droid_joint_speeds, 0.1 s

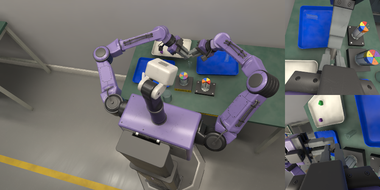R joints 136 26 40 95 14 -52 27, 521 -9 149, 0 71 -71, 0 -71 -71, 15. L joints 101 43 84 97 -34 -65 -28, 520 23 126, 0 -71 -71, -100 0 0, 16. Torso joints 593. Base. Camera -252 -227 1257, 35 31 -88, 37 -91 -17

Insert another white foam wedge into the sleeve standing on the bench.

[0.00, 0.00, 0.00, 0.00, 0.00, 0.00, 0.00, 0.87, 0.00, 0.00, 0.00, 0.00, 0.00, 0.00, 0.00, 0.88, 0.000, 0.000, 0.000, 0.00]
